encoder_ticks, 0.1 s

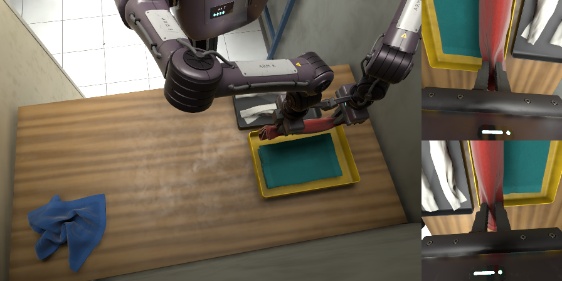R joints 103 2 -110 92 -70 12 106, 426 57 186, 0 -1 -100, 96 -27 0, 12. L joints 109 46 -122 105 -69 8 41, 474 237 185, 1 0 -100, -96 26 -1, 10. Torso joints 804. Base. Camera 622 -309 1012, -28 17 -94, 43 90 3
3217,2069,792,3096,1256,2182,3250,12,3293,2572,660,3242,1261,2135,2518,10,804,0,0,2048

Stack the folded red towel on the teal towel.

3217,2067,791,3093,1256,2183,3248,9,3293,2574,659,3241,1261,2135,2517,8,804,0,-1,2048
